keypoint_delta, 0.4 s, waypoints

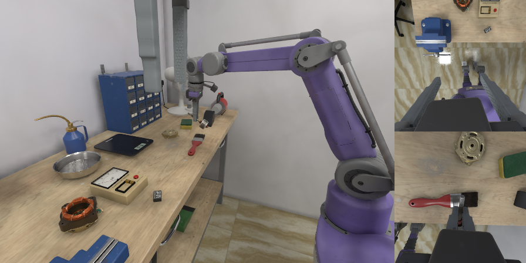R -4 287 861, 0 99 14, 33 -13 94, 7. L -38 31 264, 0 100 0, 26 0 97, 80. Camera 411, 1 38 92, 100 -1 0

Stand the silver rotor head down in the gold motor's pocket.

R469496381421483488411491476 L500500500
